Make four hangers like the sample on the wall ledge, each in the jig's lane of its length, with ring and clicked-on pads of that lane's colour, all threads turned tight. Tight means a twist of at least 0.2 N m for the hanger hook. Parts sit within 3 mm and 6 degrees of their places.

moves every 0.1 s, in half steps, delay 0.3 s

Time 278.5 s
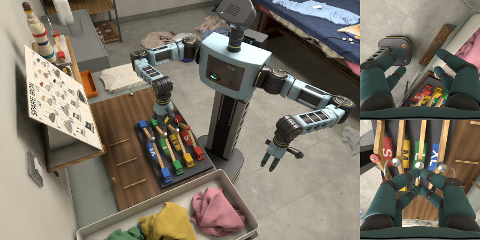C548 R487713439500600500422500437000t519493630i519507630m481507630r481494630e456675507 L602714388500600500441500419054t518535631i519465631m481466631r481535631e668672424

R500510504500450500500
hold
hold
R501500503
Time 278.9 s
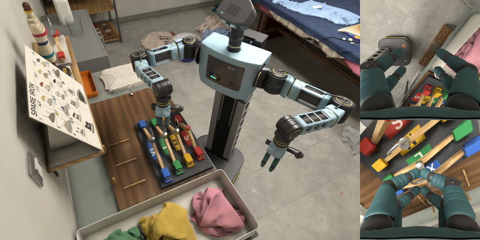C548 R487716439500600500492500400000t519493630i519507630m481507630r481494630e456676507 L602714388500600500441500419054t518535631i519465631m481466631r481535631e668672424

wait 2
R501502503500550500500e499496502
R501504503500600500500
R501504503500636500500
R499502502498644499500
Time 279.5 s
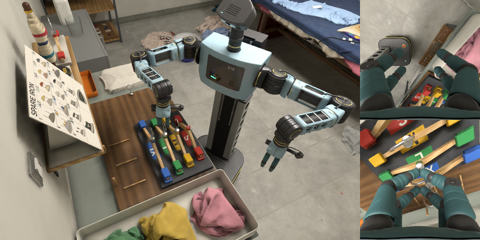C548 R487716439500600500499500400000t519493630i519507630m481507630r481494630e456676507 L602714388500600500441500419054t518535631i519465631m481466631r481535631e668672424

R499500502498646499500
R498500503498648499500
R501500503500648500500
R501502503500648500500
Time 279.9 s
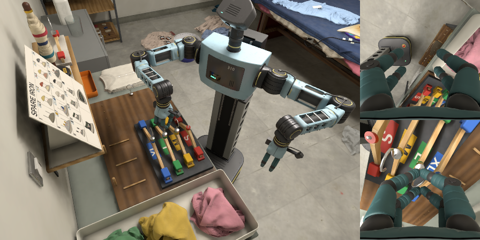C548 R487717439500600500436500423000t519493630i519506630m481507630r481494630e456676507 L602714388500600500441500419054t518535631i519465631m481466631r481535631e668672424

R501500503500648500500
R499500502500648500500
R499500502500648500500
R499500502500648500500
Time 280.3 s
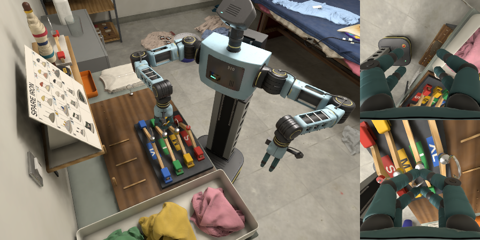C548 R487717439500600500400500502000t519493630i519506630m481507630r481494630e456677507 L602714388500600500441500419054t518535631i519465631m481466631r481535631e668672424

R501500503500648500500
R501500503500648500500
R501500503500648500500
R501500503500630500500e499496502
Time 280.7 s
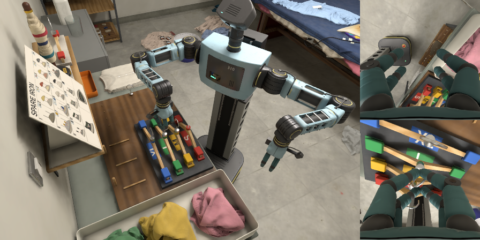C548 R487717439500600500439500579000t519493630i519506630m481507630r481494630e456677507 L602714388500600500441500419054t518535631i519465631m481466631r481535631e668672424

R501494503500548500500
R500488504500454500500r500502499
R499480502500386500500
R499478502500360500500
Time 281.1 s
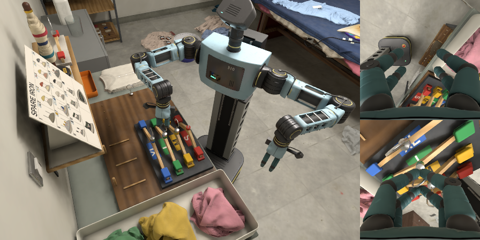C548 R487717439500600500522500598000t519493630i519506630m481507630r481494630e456678507 L602714388500600500441500419054t518535631i519465631m481466631r481535631e668672424

R501480503500352500500
R500486504500352500500e496474502
R500490504500352500500e498474503
R498494503498354499500
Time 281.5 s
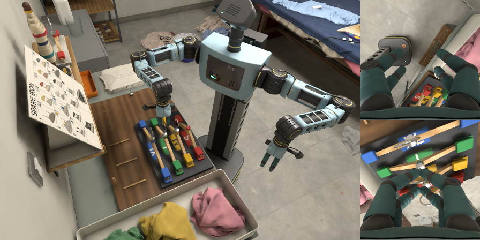C548 R487714439500600500466500594000t519493630i519507630m481507630r481494630e456676507 L602714388500600500441500419054t518535631i519465631m481466631r481535631e668672424

R501496503498352499500
R501500503500352500500
R501500503500352500500
R499500502500352500500
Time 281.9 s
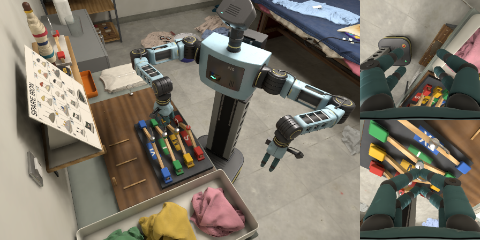C548 R487712439500600500410500543000t519493630i519507630m481507630r481494630e456672507 L602714388500600500441500419054t518535631i519465631m481466631r481535631e668672424

R499502502500352500500
R498508503498352499500
R500516504500354500500
R500524504500370500500
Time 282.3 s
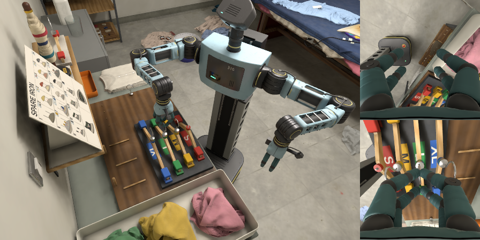C548 R487713439500600500410500456000t519493630i519507630m481507630r481494630e456673507 L602714388500600500441500419054t518535631i519465631m481466631r481535631e668672424

R501522503500448500500
R501516503500538500500
R501508503500604500500
R501502503500628500500
